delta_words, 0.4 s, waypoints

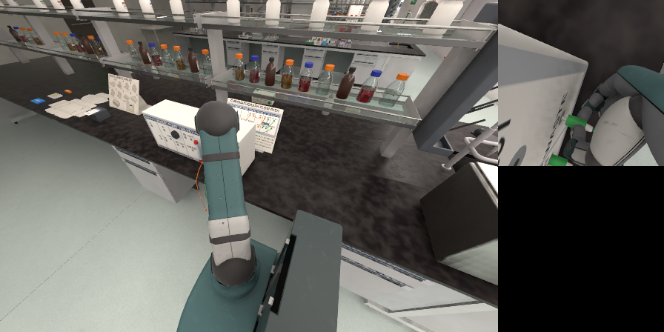R -128 691 670, -43 48 77, 46 85 -27, 1, tips 17 35 106, 18 57 108, 7 45 63. Base. Head -66 46. Camera 1595, 0 72 70, 100 0 0

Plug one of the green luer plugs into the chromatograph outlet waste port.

R right 4 up 2 away 10 tipaway 1 cw 1 close 1t503518490i504484489m500500500 B500500500 E501500
